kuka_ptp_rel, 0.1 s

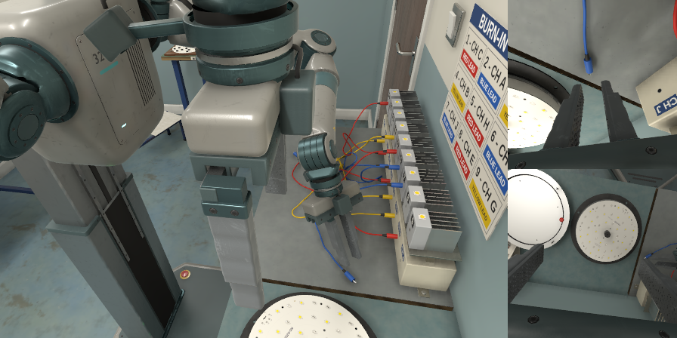R joints -22 132 31 121 -55 73 -135, 463 -333 473, 0 0 -100, 0 100 0, 128. L joints 71 21 -104 104 42 -55 53, 581 -52 73, 34 -35 -87, 73 68 1, 25. Torso joints 831. Base. Camera 521 -538 720, -22 75 -62, 97 21 -9

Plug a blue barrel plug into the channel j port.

L: PTP_REL {A1 -0.15, A2 -0.06, A3 -0.21, A4 -0.51, A5 0.28, A6 0.68, A7 -0.97}
